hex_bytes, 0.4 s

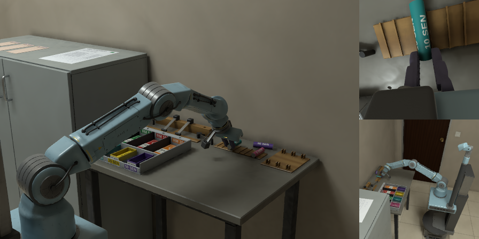R 179 692 1731, 32 87 38, 78 -1 -63, 18. Base. Camera 724, 0 32 95, 100 1 0

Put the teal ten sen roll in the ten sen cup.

88271B5478087CE807FFF800800800
